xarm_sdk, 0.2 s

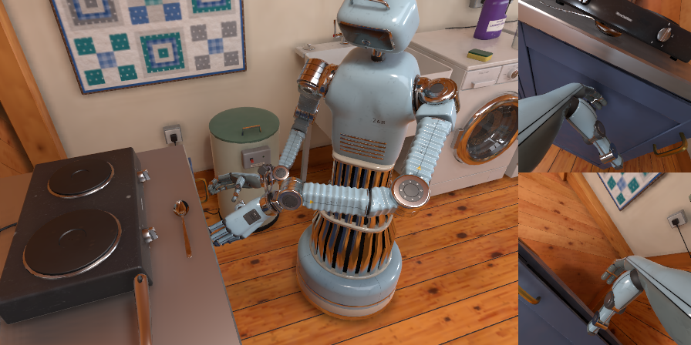R 274 -473 596, 96 -9 -26, -9 -100 0, 99, tips 16 31 129, 25 147 127, 6 147 127, -12 147 123, -27 150 106. L 524 -296 757, -53 -67 -52, -85 42 33, 108, tips 16 -23 126, 25 -155 127, 6 -155 127, -11 -156 122, -28 -156 103. Camera 1170 177 1512, -70 -38 -60, -46 89 -3
right.set_servo_cartesian([274.3, -473.1, 595.8, 179.9, -75.0, -5.0])
right.set_gripper_position(783)
right.move_thumb(16.2, 30.9, 128.5)
right.move_index(24.9, 146.9, 127.4)
right.move_middle(6.2, 146.8, 126.9)
right.move_ring(-11.7, 147.4, 122.6)
right.move_little(-27.5, 150.0, 105.8)
left.set_servo_cartesian([524.1, -296.3, 756.8, 147.6, -52.1, -89.8])
left.set_gripper_position(850)
left.move_thumb(16.1, -22.9, 126.4)
left.move_index(24.8, -155.0, 127.4)
left.move_middle(6.5, -155.1, 127.3)
left.move_ring(-11.4, -155.9, 122.4)
left.move_little(-28.0, -155.7, 103.1)

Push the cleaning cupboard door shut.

right.set_servo_cartesian([274.4, -473.1, 595.8, 179.7, -75.0, -4.9])
right.set_gripper_position(784)
right.move_thumb(16.1, 30.6, 128.5)
right.move_index(24.4, 146.6, 126.5)
right.move_middle(6.1, 146.8, 126.9)
right.move_ring(-11.6, 146.8, 122.9)
right.move_little(-28.3, 149.5, 105.8)
left.set_servo_cartesian([530.4, -302.2, 755.1, 147.3, -54.6, -88.6])
left.move_index(24.9, -155.2, 127.3)
